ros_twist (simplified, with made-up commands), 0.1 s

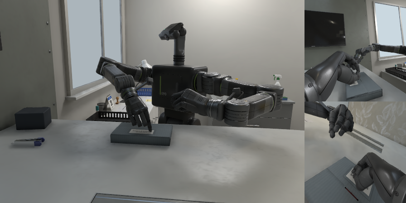R 476 212 49, -17 35 -92, 61 78 18, 0, tips 21 44 80, 17 48 124, 6 43 75, -10 40 66, -22 39 59. L 418 306 144, -24 -84 -49, -46 54 -70, 16, tips 15 -31 124, 23 -62 125, 7 -62 126, -10 -40 66, -22 -39 60. Camera 1136 799 346, -74 -64 -21, -66 75 0

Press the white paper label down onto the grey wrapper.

right_twist: {linear: {x: 0.001, y: -0.003, z: -0.028}, angular: {x: 0.00, y: 0.00, z: 0.00}}
right_gripper: {position: 0.000}
right_thumb: {thumb_x: 0.000, thumb_y: 0.000, thumb_z: 0.000}
right_index: {index_x: 0.000, index_y: 0.000, index_z: 0.000}
right_middle: {middle_x: 0.000, middle_y: 0.000, middle_z: 0.000}
right_ring: {ring_x: 0.000, ring_y: 0.000, ring_z: 0.000}
right_little: {little_x: 0.000, little_y: 0.000, little_z: 0.000}
left_twist: {linear: {x: 0.000, y: 0.000, z: 0.000}, angular: {x: 0.00, y: 0.00, z: 0.00}}
left_gripper: {position: 0.016}
left_thumb: {thumb_x: 0.000, thumb_y: 0.000, thumb_z: 0.000}
left_index: {index_x: 0.000, index_y: 0.000, index_z: 0.000}
left_middle: {middle_x: 0.000, middle_y: 0.000, middle_z: 0.000}
left_ring: {ring_x: 0.000, ring_y: 0.000, ring_z: 0.000}
left_little: {little_x: 0.000, little_y: 0.000, little_z: 0.000}
